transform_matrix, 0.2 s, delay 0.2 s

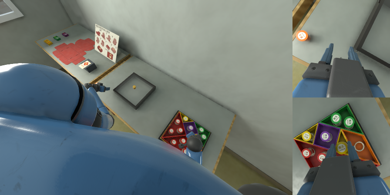R 321 -250 90, 41 -28 -87, -56 -83 0, 39. L 426 608 73, 61 4 -79, 8 -100 0, 50. Base. Camera 90 27 850, 45 20 -87, 41 -91 0
right matrix: 0.716 -0.564 0.412 0.321 -0.487 -0.826 -0.283 -0.250 0.500 0.002 -0.866 0.090; gripper: 0.039
left matrix: 0.792 0.079 0.606 0.426 0.066 -0.997 0.045 0.608 0.607 0.004 -0.794 0.073; gripper: 0.050
base: 0.000 0.000 0.000

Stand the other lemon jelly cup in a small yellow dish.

right matrix: 0.716 -0.564 0.412 0.321 -0.487 -0.826 -0.284 -0.250 0.500 0.002 -0.866 0.090; gripper: 0.037
left matrix: 0.644 0.552 0.529 0.445 0.425 -0.834 0.353 0.731 0.636 -0.002 -0.771 0.067
